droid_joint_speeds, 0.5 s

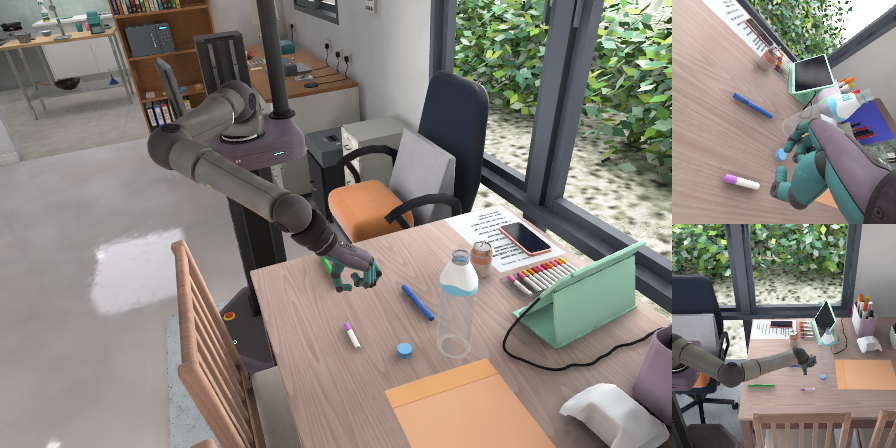R joints 33 89 75 71 -59 42 -58, 675 125 127, 18 -2 -98, 21 98 2, 12, tips 17 28 107, 18 66 108, 6 43 74, -10 40 66, -21 39 60. Torso joints 739. Camera 1396 -119 780, -82 24 -53, 33 94 -8

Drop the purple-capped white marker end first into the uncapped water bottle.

[-0.26, 0.30, 0.08, -0.72, 0.17, 0.35, -0.72, 0.88, 0.000, 0.000, 0.000, 0.000, 0.000, 0.000, 0.000, 0.000, 0.000, 0.000, 0.000, 0.000, 0.000, 0.000, 0.000, 0.000]
